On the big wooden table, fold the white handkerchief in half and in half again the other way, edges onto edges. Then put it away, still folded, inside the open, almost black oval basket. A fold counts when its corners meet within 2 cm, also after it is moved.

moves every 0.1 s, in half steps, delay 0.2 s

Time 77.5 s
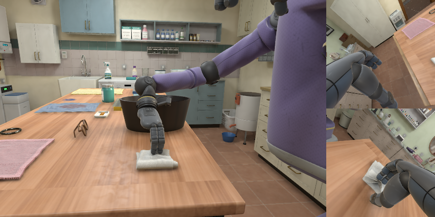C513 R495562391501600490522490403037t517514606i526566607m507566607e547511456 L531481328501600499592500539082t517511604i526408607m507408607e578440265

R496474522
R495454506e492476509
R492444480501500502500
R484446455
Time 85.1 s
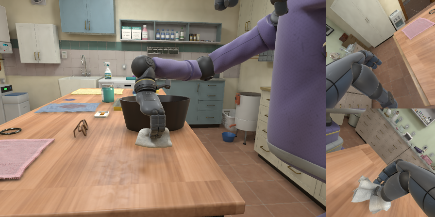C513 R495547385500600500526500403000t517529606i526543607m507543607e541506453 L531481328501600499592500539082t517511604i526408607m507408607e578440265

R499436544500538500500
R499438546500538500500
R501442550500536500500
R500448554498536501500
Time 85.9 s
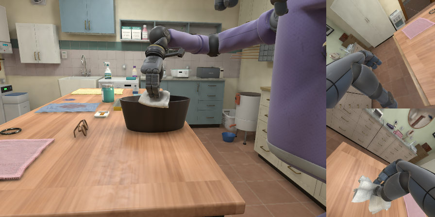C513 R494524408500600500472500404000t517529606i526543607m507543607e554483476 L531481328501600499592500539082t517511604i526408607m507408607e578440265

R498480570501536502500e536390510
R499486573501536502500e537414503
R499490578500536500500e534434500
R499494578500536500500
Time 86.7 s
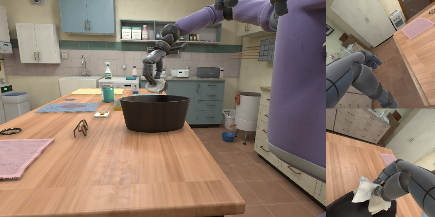C513 R492519437500600499428499431000t517529606i526543607m507543607e569445481 L531481328501600499592500539082t517511604i526408607m507408607e579440265

R500496548500524500500
R500496534500516500500
R502496520500510500500
hold
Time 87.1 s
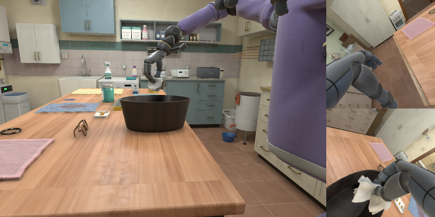C513 R491519451500600500414500449000t517529606i526543607m507543607e573440480 L531481328501600499592500539082t517511604i526408607m507408607e579440265

hold
hold
hold
R504506499
R505516496501502502500
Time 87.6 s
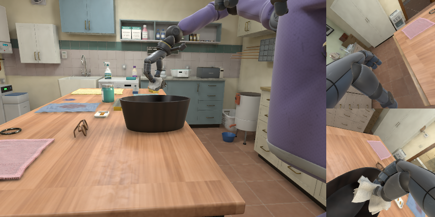C513 R491519453500600500412500453000t517529606i526543607m507543607e574439480 L531481328501600499592500539082t517511604i526408607m507408607e579440265

R506532494
R508548491500504500500
R508566491500504500500
R507578489500504500500e455522491
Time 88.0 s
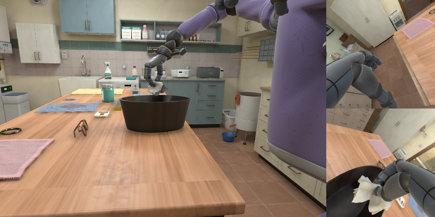C513 R491524453500600500411500454000t517529606i526543607m507543607e572440480 L531481328501600499592500539082t517511604i526408607m507408607e579440265

R506584492500504500500
R505584496500504500500
R502574499501504502500
R502564499
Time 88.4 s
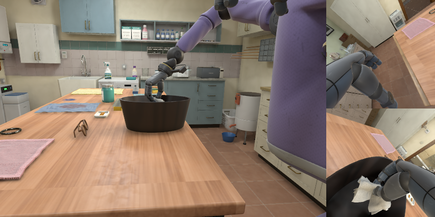C513 R492542451500600500410500457000t517529606i526543607m507543607e564445479 L531481328501600499592500539082t517511604i526408607m507408607e579440265

R503548497
R504536499
R502530499
R502528499
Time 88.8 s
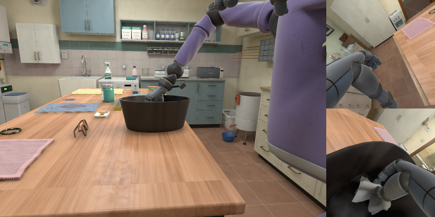C513 R492555451500600500409500458000t517529606i526543607m507543607e556452476 L531481328501600499592500539082t517511604i526408607m507408607e579440265

R504522499
R504516499
hold
hold
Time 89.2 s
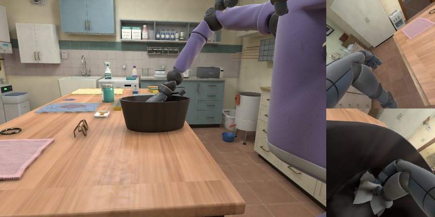C513 R492562451500600500409500458000t517529606i526543607m507543607e553457476 L531481328501600499592500539082t517511604i526408607m507408607e579440265

hold
R504498499
hold
hold
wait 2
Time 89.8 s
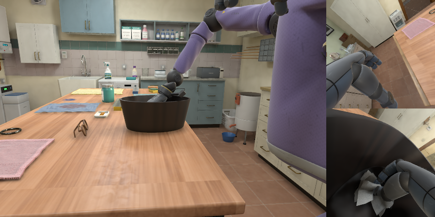C513 R492562451500600500409500458000t517529606i526543607m507543607e553458476 L531481328501600499592500539082t517511604i526408607m507408607e579440265

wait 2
Rt503525489i500486491m500494496
Rt501505497i500505498m500509500
Rt500486500i500520500m500522501
Rt499480500i500524500m500524500
Rt499479501i500520500m500519500
Rt500489500i500510499
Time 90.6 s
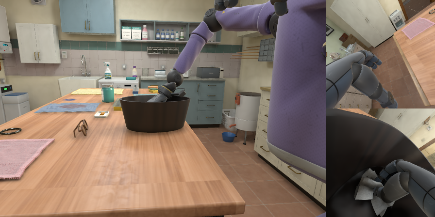C513 R492562451500600500409500458006t518530605i526551607m507551607e553458476 L531481328501600499592500539082t517511604i526408607m507408607e579440265

Rt500496500
Ri500501500
hold
hold
hold
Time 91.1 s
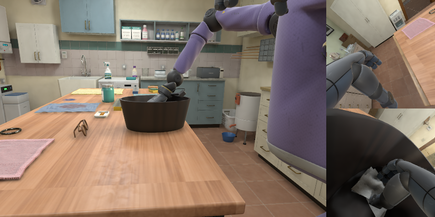C513 R492562451500600500409500458045t517510606i526570607m507570607e553458476 L531481328501600499592500539082t517511604i526408607m507408607e579440265

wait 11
R502490499
R502482499
R504466499
R504450499
R504432501
R504418501
